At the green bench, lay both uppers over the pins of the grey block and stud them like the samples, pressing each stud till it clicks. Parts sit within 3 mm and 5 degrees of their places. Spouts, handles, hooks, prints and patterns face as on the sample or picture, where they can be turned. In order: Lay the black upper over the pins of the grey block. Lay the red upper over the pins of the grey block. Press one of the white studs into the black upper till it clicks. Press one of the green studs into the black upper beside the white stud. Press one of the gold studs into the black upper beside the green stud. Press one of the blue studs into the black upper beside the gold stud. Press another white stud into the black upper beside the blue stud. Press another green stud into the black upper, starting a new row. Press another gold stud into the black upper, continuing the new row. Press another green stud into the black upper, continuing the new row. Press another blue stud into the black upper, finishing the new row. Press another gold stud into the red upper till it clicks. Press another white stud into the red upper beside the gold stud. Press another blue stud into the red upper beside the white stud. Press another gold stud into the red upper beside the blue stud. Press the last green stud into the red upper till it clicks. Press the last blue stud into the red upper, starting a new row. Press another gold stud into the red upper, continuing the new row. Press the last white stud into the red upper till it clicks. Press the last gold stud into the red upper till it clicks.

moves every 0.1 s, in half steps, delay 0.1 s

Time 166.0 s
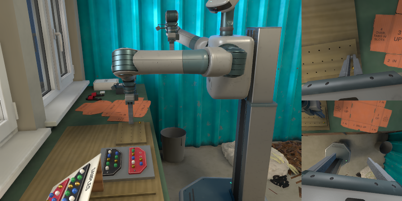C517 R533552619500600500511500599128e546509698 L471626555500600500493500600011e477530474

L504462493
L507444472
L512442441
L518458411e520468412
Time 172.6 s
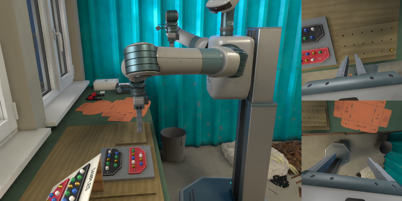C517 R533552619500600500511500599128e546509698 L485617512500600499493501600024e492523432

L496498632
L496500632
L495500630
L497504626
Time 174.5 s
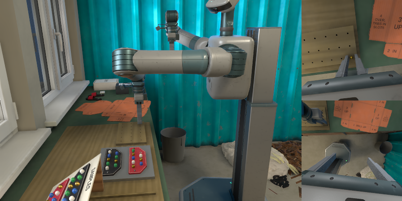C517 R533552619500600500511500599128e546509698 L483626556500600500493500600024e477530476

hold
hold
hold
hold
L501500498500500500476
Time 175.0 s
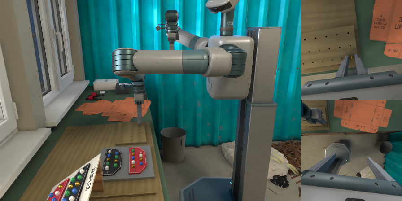C517 R533552619500600500511500599128e546509698 L483626555500600500493500600024e477530476

hold
hold
hold
L502486496
L502460492
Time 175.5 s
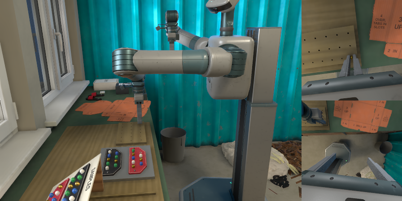C517 R533552619500600500511500599128e546509698 L483626556500600500493500600011e477530476

L504444471
L505442437
L507458403e522466404
L507476380
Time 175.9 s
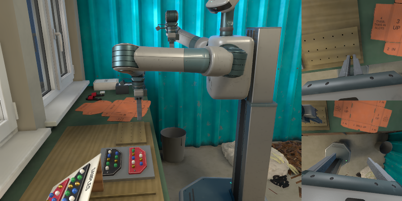C517 R533552619500600500511500599128e546509698 L483618550500600500493500600011e478525471

L507490367
L509496363
L510500361
L509500363e562498368
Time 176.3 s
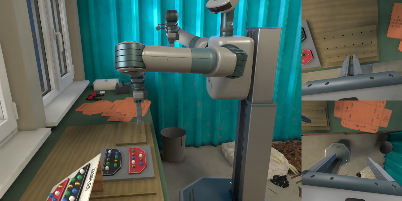C517 R533552619500600500511500599128e546509698 L484616528500600501493499600011e484522449

L507500362e570496374
L507498362
L509498363
L509498363
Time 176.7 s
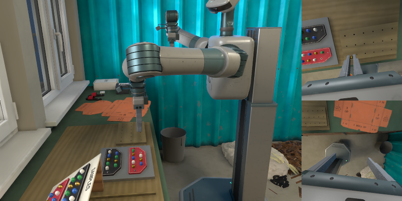C517 R533552619500600500511500599128e546509698 L485616502500600501493499600011e500523422

L509500363
L509500363e609512396
L509506377e600512414
L508514401e580514435
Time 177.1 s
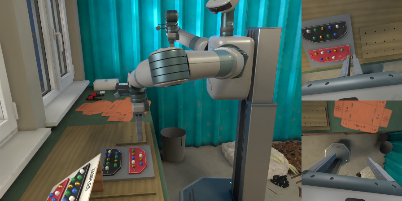C517 R533552619500600500511500599128e546509698 L486616481500600501493499600011e513525407

L505518433
L502516465
hold
L501502498
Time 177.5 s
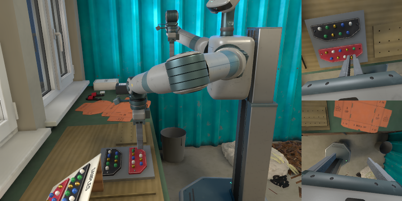C517 R533552619500600500511500599128e546509698 L487619470500600500493500600011e524527398

L502500501
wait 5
L501498503
hold
hold
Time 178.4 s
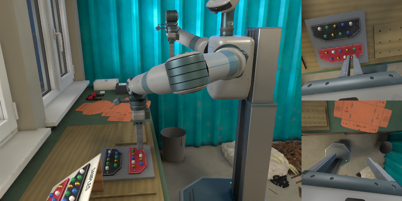C517 R533552619500600500511500599128e546509698 L486620470500600500493500600011e524527398

hold
hold
L504510500
L505520498
L505524498
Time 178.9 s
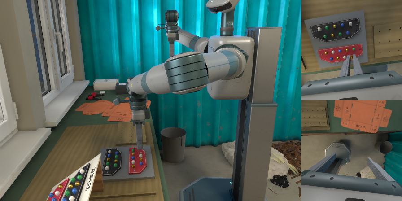C517 R533552619500600500511500599128e546509698 L487620471500600500493500600011e524528398

L503520499
L503518499
L503520499
L504526497
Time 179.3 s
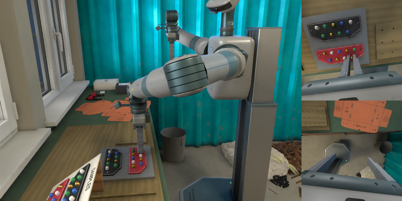C517 R533552619500600500511500599128e546509698 L487624470500600500493500600011e524529399

L504534496
L506534496
hold
hold
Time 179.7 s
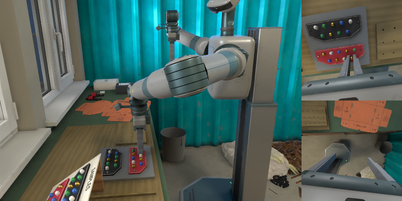C517 R534552619500600500510500599128e546509698 L487625470500600500493500600011e523530399

hold
L504518497
L503506499
L503502499
L502498501500500500510
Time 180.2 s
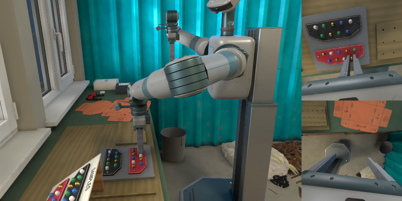C517 R534552619500600500511500599128e546510698 L487625470500600500493500600011e523530399

L502498501500500500509
L503498499
hold
L503492499
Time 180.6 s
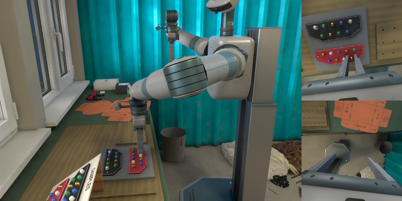C517 R533552619500600500511500599128e546509698 L487625470500600500493500600020e523530399

L503466499e506484496
L501432498500500500540e513470493
L500398491500500500540e524460488
L497376479500500500540e536456482
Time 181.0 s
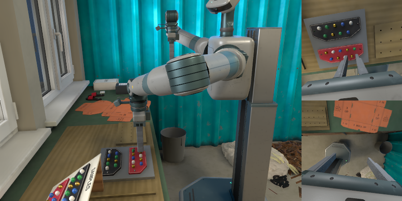C517 R533551619500600500511500599128e546509698 L487616470500600500493500600060e526526397

L495368462500500500540e548462475
L493370452500500500540e550468476
L491386451500500500529
L492410458
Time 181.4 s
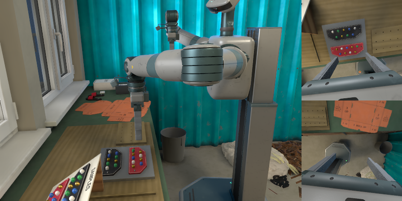C517 R533551619500600500511500599128e546509698 L486597464499600501493499600123e533522394

L496444473
L500472487
hold
hold
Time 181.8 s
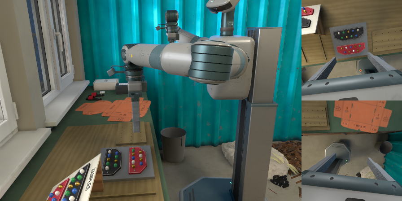C517 R533552619500600500511500599128e546509698 L485588459500600501493499600128e537520392

hold
hold
hold
hold
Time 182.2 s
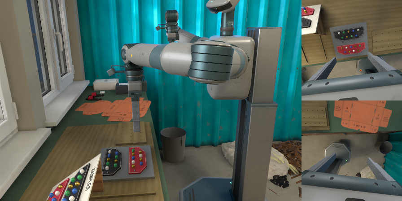C517 R533552619500600500511500599128e546509698 L485588459500600500493500600128e537520392

hold
hold
hold
hold
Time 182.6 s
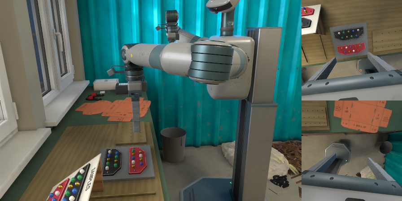C517 R533552619500600500511500599128e546509698 L485588459500600500493500600128e537520392

done
